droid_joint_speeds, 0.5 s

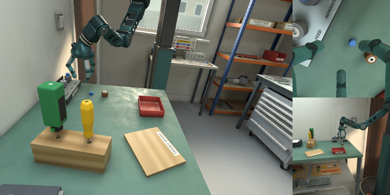R joints -68 42 71 -37 -94 -121, 342 476 98, 1 1 -100, -100 -1 -1, 65, tips 0 -41 152, 36 21 152, -36 21 152. Torso joints 690. Base. Camera 150 1226 393, -14 -88 -45, -99 9 13

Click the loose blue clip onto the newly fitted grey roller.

[-0.09, -0.15, -0.07, -0.02, 0.12, 0.21, 0.56, 0.000, 0.000, 0.000, 0.000, 0.000, 0.000, 0.000, 0.000, 0.000, 0.000, 0.000, 0.000, 0.000]
